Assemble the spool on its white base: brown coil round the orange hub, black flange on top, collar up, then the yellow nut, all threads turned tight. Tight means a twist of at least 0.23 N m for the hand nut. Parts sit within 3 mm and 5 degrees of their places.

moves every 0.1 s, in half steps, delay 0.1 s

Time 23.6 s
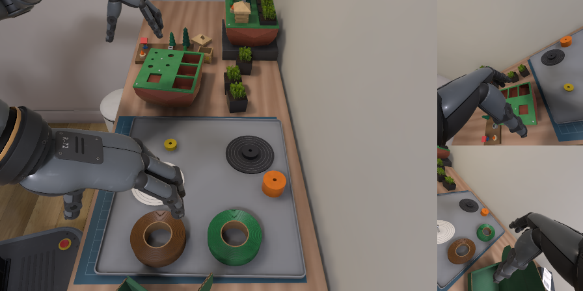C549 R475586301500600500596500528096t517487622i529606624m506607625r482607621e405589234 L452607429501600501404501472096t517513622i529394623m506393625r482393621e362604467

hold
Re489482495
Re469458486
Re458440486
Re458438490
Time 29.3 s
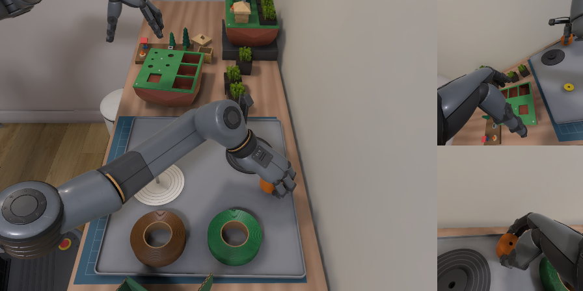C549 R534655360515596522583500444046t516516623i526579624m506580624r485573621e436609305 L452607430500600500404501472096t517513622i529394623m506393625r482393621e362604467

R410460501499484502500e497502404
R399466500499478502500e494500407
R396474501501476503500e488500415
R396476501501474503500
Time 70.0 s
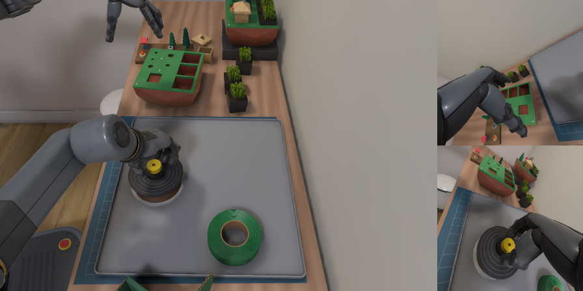C549 R467648361500600499543501590043t516517623i526576625m506577624r485576621e426583256 L452607429501600501404501472096t517513622i529394623m506393625r482393621e362604467

R503498503500396500500
R501498503502394501500
R498498504501394503500
R498498504501396503500
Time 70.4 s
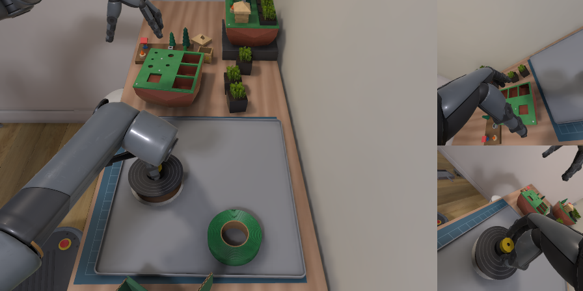C549 R468648362501600499469501595043t516517623i526576625m506577624r485576621e431588265 L452607429501600501404501472096t517513622i529394623m506393625r482393621e362604467

R498498504499394502500
R497500501497394501500
R497500501497396501500
R499498502497396501500
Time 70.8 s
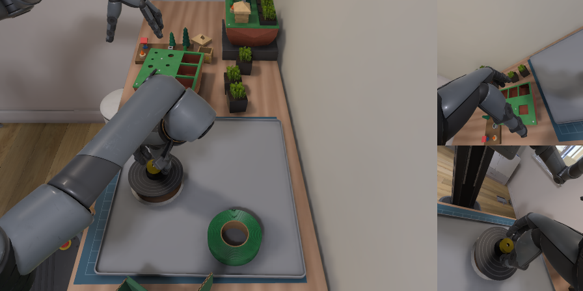C549 R468648362501600501411500545043t516517623i526576625m506577624r485576621e438595285 L452607429501600501404501472096t517513622i529394623m506393625r482393621e362604467

R499498502497396501500
R497500501498396499500
R497498501498396499500
R497498501498396499500
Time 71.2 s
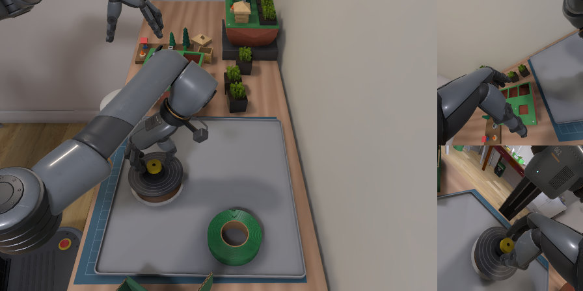C549 R467648362500600501404500471043t516517623i526576625m506577624r485576621e438596303 L452607430500600501404501472096t517513622i529394623m506393625r482393621e362604467

R498496499498410499500
R496500498497430501500
R501500498498458499500
R500500500500484500500
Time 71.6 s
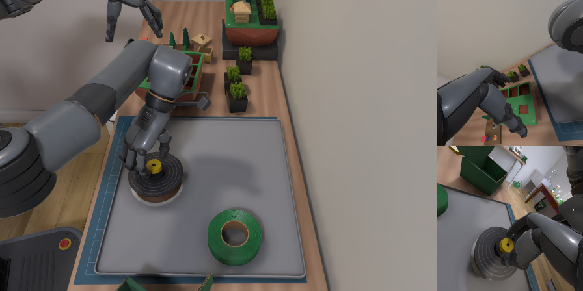C549 R467648362500600500443500418043t516517623i526576625m506577624r485576621e437585310 L451607430501600501404501472096t517513622i529394623m506393625r482393621e362604467

hold
hold
Rt501502500i500498500m500498500r500498500
R501500498t501508500i499493500m500493500r501493500
R501502498t500512500i499488500m500488500r501488500
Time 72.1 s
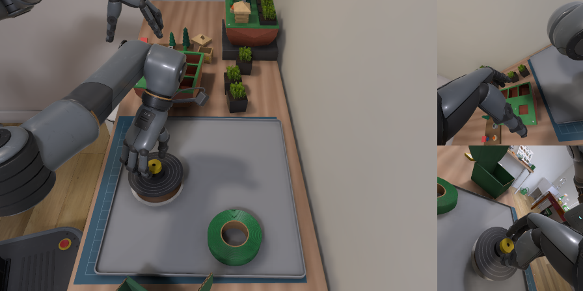C549 R467648362500600500449500414042t516517623i526576625m506576624r485576621e437585310 L452607429501600501404501472096t517513622i529394623m506393625r482393621e362604467

Rt500511500i499490500m500489500r501490500
Rt500503499i500498499m500500499r500496500
R500502500t502513496i500494497m500500498
R500504500500502500500t503523493i499489496m500497497
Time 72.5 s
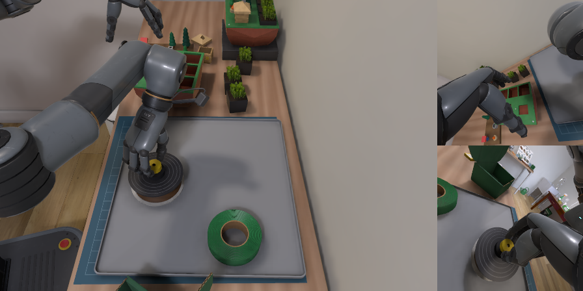C549 R467648362500600500448500414028t516524624i525569625m506568625r486565621e437585310 L452607429501600501404501472096t517513622i529394623m506393625r482393621e362604467

R500502500500520500500t503523493i499488496m500495498
R500502500500544500500t503523493i499485496m500493498r500499500
R500504500500570500500r500498500
R500504500500590500500
